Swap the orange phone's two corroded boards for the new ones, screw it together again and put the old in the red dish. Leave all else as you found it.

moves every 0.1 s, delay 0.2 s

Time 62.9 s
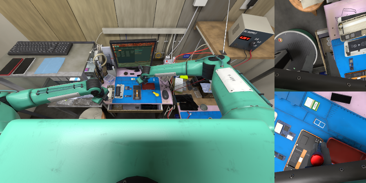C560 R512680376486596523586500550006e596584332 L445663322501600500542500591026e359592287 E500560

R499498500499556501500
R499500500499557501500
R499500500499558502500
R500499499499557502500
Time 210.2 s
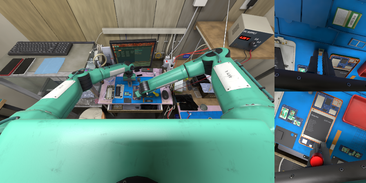C560 R509683346486597522584500554006e593577334 L487691377501597475600500504011e426604327 E500560

L537495492
L542499492500502501500e536500502
L536500493e534498503
L524501495
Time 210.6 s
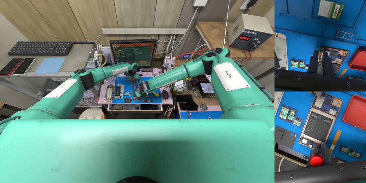C560 R509683346486597522584500554006e593577334 L499688375501597474600500503011e435603329 E500560

L512504496500500499500
L505503498
hold
hold
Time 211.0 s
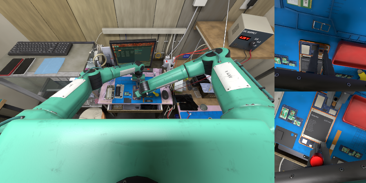C560 R509683346486596522584500554006e593577334 L507689373500597474600500501011e441603329 E500560

hold
L499501499495501496500
L499503500490502493500
L500504500491501494500
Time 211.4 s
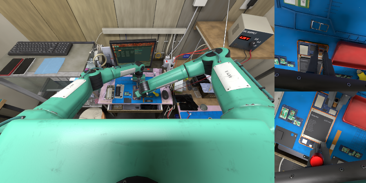C560 R509683346486596522584500554006e593577334 L508689373502596472600498501011e442604328 E500560

L500502499
L500501499
L499501500501500500500
hold
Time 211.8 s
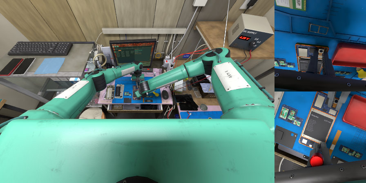C560 R509683346486596522584500554006e593577334 L508690373507593464600493500011e446605328 E500560

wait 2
L498500500
hold
L498499500
L498499500
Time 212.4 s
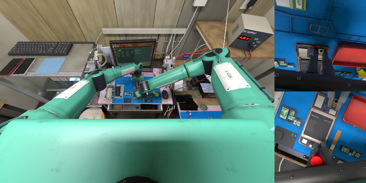C560 R509683346486596522584500554006e593577335 L508690373507593464600493500011e446605328 E500560

L498500500
hold
L499501500
hold
hold
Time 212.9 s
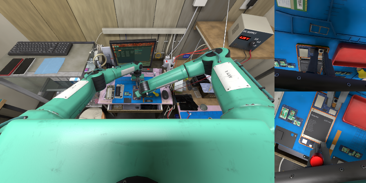C560 R509683346486596522584500554006e593577335 L507690374507593465600493500011e446605328 E500560

hold
L499500500
hold
L499500501
hold
L499501500
hold
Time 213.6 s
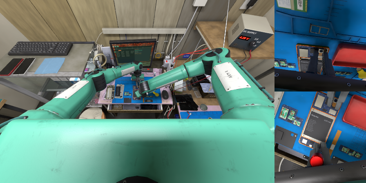C560 R509683346486596522584500554006e593577335 L507690374506593465600493500011e446605328 E500560

hold
L500500498
L500499498
L500498498501500501500
L500498497502500502500
L501498497502500502500
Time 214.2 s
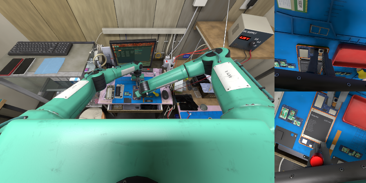C560 R509683346486597522584500554006e593577334 L507690374506594465600494500011e445605328 E500560

L500499497502500502500
hold
hold
L500499499
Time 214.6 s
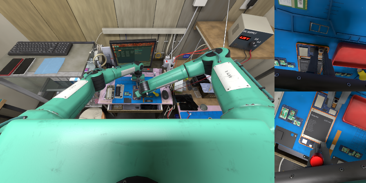C560 R509683346486596522584500554006e593577334 L507690373503595468600496500011e444605328 E500560

hold
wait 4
L499499498
hold
hold
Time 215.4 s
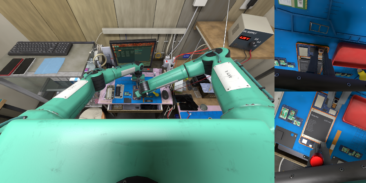C560 R509683346486596522584500554006e593577334 L508690373503595468600496500011e444605328 E500560

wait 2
L500500500
hold
L500501499
hold
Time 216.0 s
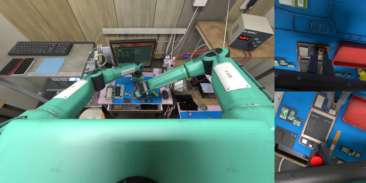C560 R509683346486596522584500554006e593577334 L508690373503595468600496500011e445605328 E500560

L499501499
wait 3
L499501499501500501500
L500501499501500502500
hold
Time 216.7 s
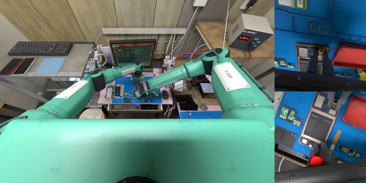C560 R509683346486596522584500554006e593577335 L508691373503595468600497500011e445605328 E500560

hold
L499501500
L499501500501500500500
hold
hold
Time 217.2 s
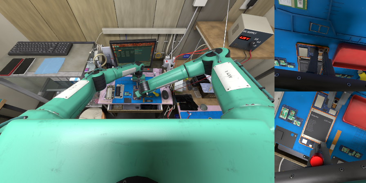C560 R509683346486596522584500554006e593577335 L508691373502595468600498500011e446605328 E500560

L499500499
L499500499500500500510
hold
L499500499
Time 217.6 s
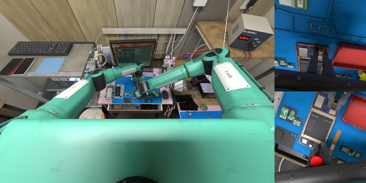C560 R509683346486596522584500554006e593577334 L508691373501595469600499500013e446605328 E500560

hold
hold
L499499499500500500492
L499497499
L499496498
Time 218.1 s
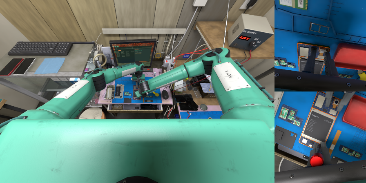C560 R509683346486596522584500554006e593577334 L508690373501595468600498500018e445605328 E500560

L499495498
hold
hold
hold
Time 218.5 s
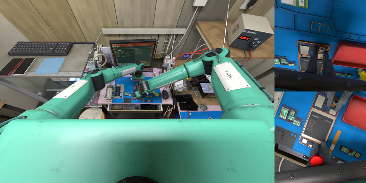C560 R509683346486597522584500554006e593577334 L507689373501595469600499500013e444604328 E500560

L499499499501504500503
L499499499502508500500
L499499499503512500500
L500499499504515500500
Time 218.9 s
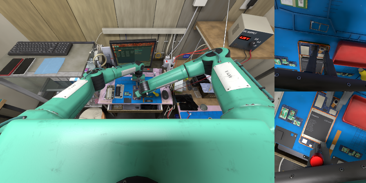C560 R509683346486597522584500554006e593577334 L507689373499595470600499494016e444604328 E500560

L499499500504515500500
L499499500504514500500
L499499500503511500500
L499499499502508500500
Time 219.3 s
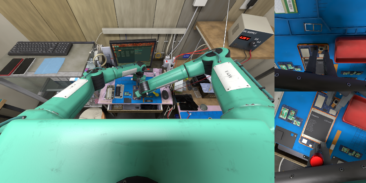C560 R509683346486596522584500554006e593577334 L507689373493597476596500473016e444603329 E500560

L499500499501505500500
L499502499
L500502499
L500502499
